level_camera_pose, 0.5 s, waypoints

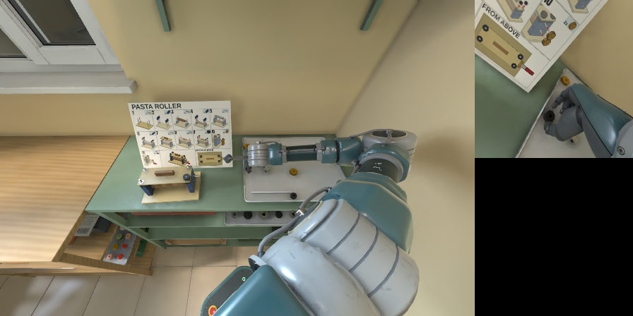R 48 588 436, 2 100 -1, -9 1 100, 19, tips 15 23 124, 15 71 125, 7 44 74, -10 40 66, -21 39 59. Base. Head -39 50. Camera 618, 0 77 64, 100 0 0
R512647359502600499491501600019t500500500i500500500m500500500r500500500l500500500 B500500500 E500500

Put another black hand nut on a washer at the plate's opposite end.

R512650359502600499491501600000t501519496i502482496m500500497r500500497l500500498
